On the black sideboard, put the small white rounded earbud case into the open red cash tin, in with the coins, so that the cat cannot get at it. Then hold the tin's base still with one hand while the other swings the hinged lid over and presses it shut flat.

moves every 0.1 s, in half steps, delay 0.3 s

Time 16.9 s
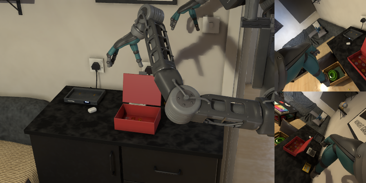C527 R549624648501600500403501524096t515488623i521606624m504606625r487607622e656599670 L481632566500600500597500475096t515512623i521394624m504394625r487393622e527636487

hold
B495500497
B483500490
B468500480
B455500472
B447498467
B445497466
B449496468
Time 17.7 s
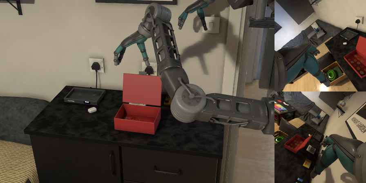C527 R566624649501600500404501530096t515488623i521606624m504606625r487607622e674599665 L494631571500600500595500470096t515512623i521394624m504394625r487393622e536635490

B460496475
B475497484
B491498494
hold
hold
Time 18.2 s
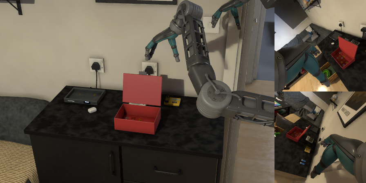C527 R601625650501600500408501539096t515488623i521606624m504606625r487607622e710599656 L522632580500600500592500460096t515512623i521394624m504394625r487393622e554635495

hold
hold
hold
hold
R490514489489494510500t500505501i500495501m500495500r500495500 L493530508502504497500t500494501i500506501m500507500r500507500
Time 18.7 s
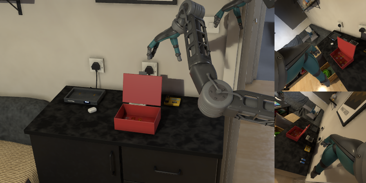C527 R600624651501600500408501539096t515488623i521606624m504606625r487607622e710599656 L521632580500600500592500460096t515512623i521394624m504394625r487393622e554636495

R479526476481488521500 L486558515503508495500t500489501i500512501m500512500r500512500
R477532472476486525500m500495500r500495500 L484572516506510494500t500488501i500514501m500512500r500512500
R477532472476488525500t500507502i500496501m500499500 L485568514506510494500t500487500i500512500m500512500r500512500
R477532472474488524500t500501500i500499500m500499500 L485568514504510493500t500488500i500511500m500512500r500512500
R478530475472488523500 L485568517506510494500t500492500i500504500m500507500r500507500
